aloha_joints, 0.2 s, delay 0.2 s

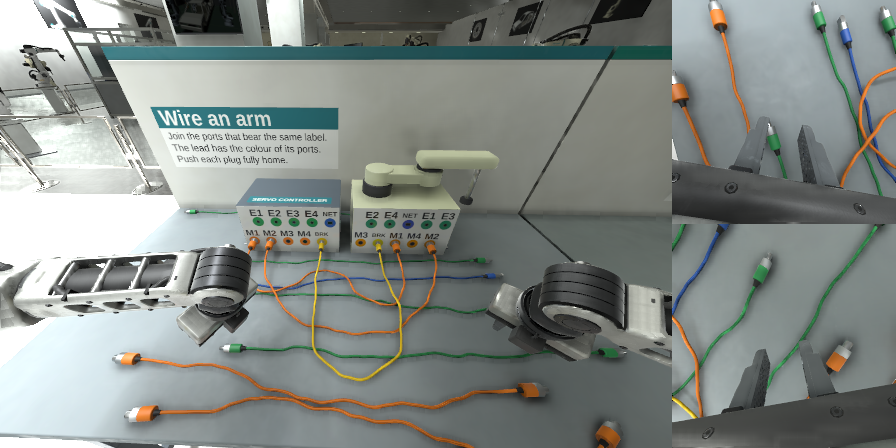R joints 41 71 -56 135 48 -94 99, 359 -310 94, 31 -24 -92, -64 -77 -2, 33. L joints 69 50 -87 131 54 -111 140, 354 239 95, 22 41 -89, 88 -47 0, 32. Torso joints 460. Base. Head 3 36. Camera 127 4 499, 81 4 -59, 5 -100 0
[1.209, 0.865, -1.518, 2.281, 0.947, -1.932, 2.446, 0.29, 0.716, 1.242, -0.973, 2.362, 0.834, -1.635, 1.721, 0.30, 0.460, 0.000, 0.000, 0.000, 0.048, 0.631]

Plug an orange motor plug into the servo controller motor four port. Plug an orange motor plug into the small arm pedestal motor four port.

[1.163, 1.058, -1.566, 2.426, 0.996, -1.939, 2.745, 0.29, 0.563, 1.601, -0.990, 2.470, 0.863, -1.395, 1.909, 0.30, 0.460, 0.000, 0.000, 0.000, 0.048, 0.631]
